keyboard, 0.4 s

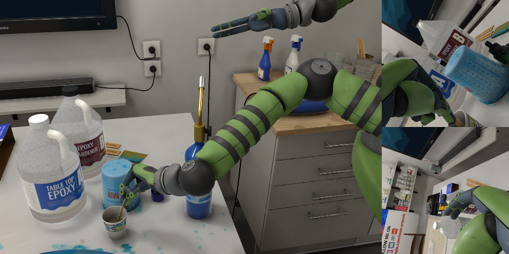R 110 218 885, -76 -1 -65, -59 43 68, 118, tips 15 -28 141, 23 110 144, 6 110 144. L -162 614 669, -55 83 0, 56 37 -74, 0, tips 17 -42 145, 15 -54 144, 7 -33 71. Camera 722, 0 50 86, 100 0 0

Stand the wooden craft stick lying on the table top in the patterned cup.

L> a1 f3
